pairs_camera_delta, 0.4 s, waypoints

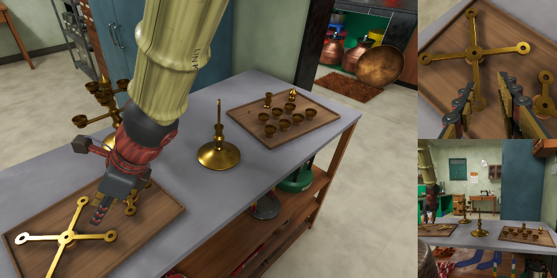R -230 150 534, -52 64 56, 5 -63 77, 30. Camera 1348, -2 -78 -63

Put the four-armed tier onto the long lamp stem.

position x=-44 y=+15 z=-14 rotation rx=-0.2 ry=-2.5 rz=-2.8
